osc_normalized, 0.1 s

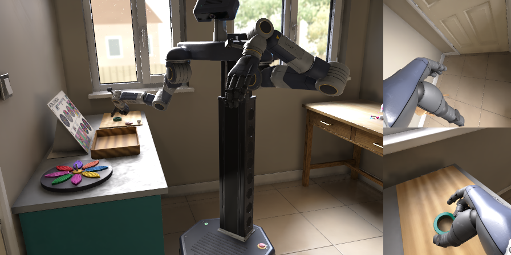R -47 -876 55, 5 -66 -75, -100 -7 0, 49, tips 15 3 125, 15 90 125, 6 44 74, -10 40 66, -21 39 59. L 394 297 344, 0 0 -100, -100 0 0, 96, tips 15 12 123, 21 -106 124, 4 -106 125, -13 -107 122, -28 -104 102. Base. Camera 1259 787 547, -75 -59 -28, -61 79 -4

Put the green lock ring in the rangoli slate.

[0.006, 0.004, -0.001, 0.000, 0.000, 0.000, -0.02, 0.000, 0.000, 0.000, 0.000, 0.000, 0.000, 0.000, 0.000, 0.000, 0.000, 0.000, 0.000, 0.000, 0.000, 0.000, 0.000, 0.000, 0.000, 0.000, 0.000, 0.000, -1.00, 0.000, 0.000, 0.000, 0.000, 0.000, 0.000, 0.000, 0.000, 0.000, 0.000, 0.000, 0.000, 0.000, 0.000, 0.000, 0.000, 0.000, 0.000]
